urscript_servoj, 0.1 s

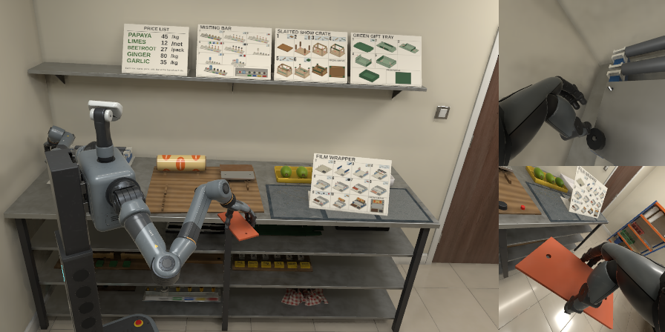R joints 3 63 2 139 49 -87 42, 486 -303 201, -1 0 -100, 100 -1 -1, 84, tips 17 -3 124, 28 97 125, 6 98 125, -17 97 122. L joints -44 53 60 61 36 -59 44, -67 915 99, -2 6 -100, 29 -96 -6, 36, tips 15 -22 123, 26 -74 125, 6 -75 125, -13 -40 66. Torso joints 677. Base. Camera -225 -1483 1131, 48 76 -43, 86 -51 6
servoj([0.0546, 1.1000, 0.0433, 2.4174, 0.8583, -1.5203, 0.7401]) # right
rq_move(31) # right
set_thumb([0.017, -0.003, 0.124]) # right
set_index([0.028, 0.097, 0.125]) # right
set_middle([0.006, 0.098, 0.125]) # right
set_ring([-0.017, 0.097, 0.122]) # right
servoj([-0.7738, 0.9176, 1.0512, 1.0623, 0.6369, -1.0292, 0.7721]) # left
rq_move(159) # left
set_thumb([0.015, -0.022, 0.123]) # left
set_index([0.026, -0.074, 0.125]) # left
set_middle([0.006, -0.075, 0.125]) # left
set_ring([-0.013, -0.040, 0.066]) # left
set_torso([0.677])
set_base([0.000, 0.000, 0.0000])

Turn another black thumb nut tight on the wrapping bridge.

servoj([0.0508, 1.0996, 0.0488, 2.4143, 0.8610, -1.5186, 0.7346]) # right
rq_move(70) # right
set_thumb([0.018, 0.031, 0.124]) # right
set_index([0.029, 0.078, 0.127]) # right
set_middle([0.004, 0.087, 0.125]) # right
set_ring([-0.019, 0.092, 0.122]) # right
servoj([-0.7580, 0.9076, 1.0317, 1.1175, 0.5968, -1.0610, 0.8266]) # left
rq_move(150) # left
set_thumb([0.018, -0.018, 0.124]) # left
set_base([0.000, 0.000, -0.0002])
